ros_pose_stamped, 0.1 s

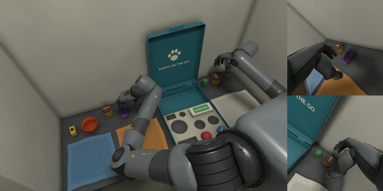R 556 -324 178, 0 1 -100, 99 -14 -1, 80, tips 17 -2 124, 28 94 125, 6 95 125, -17 95 121. L 610 246 150, -1 -1 -100, -62 -78 1, 59, tips 17 -9 124, 27 -85 124, 6 -84 124, -13 -41 66. Base. Camera 6 382 930, 61 -23 -76, -44 -89 -9
right_pose: {position: {x: 0.5563, y: -0.3242, z: 0.1781}, orientation: {x: -0.755, y: -0.655, z: 0.000, w: 0.004}}
right_gripper: {position: 0.0799}
right_thumb: {thumb_x: 0.0171, thumb_y: -0.0018, thumb_z: 0.1236}
right_index: {index_x: 0.0279, index_y: 0.0943, index_z: 0.1250}
right_middle: {middle_x: 0.0056, middle_y: 0.0947, middle_z: 0.1247}
right_ring: {ring_x: -0.0169, ring_y: 0.0949, ring_z: 0.1212}
left_pose: {position: {x: 0.6097, y: 0.2459, z: 0.1496}, orientation: {x: 0.945, y: -0.328, z: -0.003, w: 0.005}}
left_gripper: {position: 0.0595}
left_thumb: {thumb_x: 0.0170, thumb_y: -0.0086, thumb_z: 0.1235}
left_index: {index_x: 0.0270, index_y: -0.0847, index_z: 0.1244}
left_middle: {middle_x: 0.0056, middle_y: -0.0845, middle_z: 0.1242}
left_ring: {ring_x: -0.0131, ring_y: -0.0406, ring_z: 0.0665}
base: {forward: 0.0000, left: 0.0000, turn_left: 0.000}

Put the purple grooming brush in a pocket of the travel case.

right_pose: {position: {x: 0.5563, y: -0.3241, z: 0.1781}, orientation: {x: -0.755, y: -0.655, z: 0.000, w: 0.004}}
right_thumb: {thumb_x: 0.0172, thumb_y: -0.0018, thumb_z: 0.1236}
right_index: {index_x: 0.0282, index_y: 0.0945, index_z: 0.1250}
right_middle: {middle_x: 0.0056, middle_y: 0.0949, middle_z: 0.1247}
right_ring: {ring_x: -0.0172, ring_y: 0.0950, ring_z: 0.1212}
left_pose: {position: {x: 0.6254, y: 0.2545, z: 0.1465}, orientation: {x: 0.966, y: -0.257, z: -0.003, w: 0.005}}
left_gripper: {position: 0.0597}
left_thumb: {thumb_x: 0.0170, thumb_y: -0.0083, thumb_z: 0.1235}
left_index: {index_x: 0.0268, index_y: -0.0845, index_z: 0.1244}
left_middle: {middle_x: 0.0056, middle_y: -0.0847, middle_z: 0.1242}
left_ring: {ring_x: -0.0133, ring_y: -0.0406, ring_z: 0.0666}
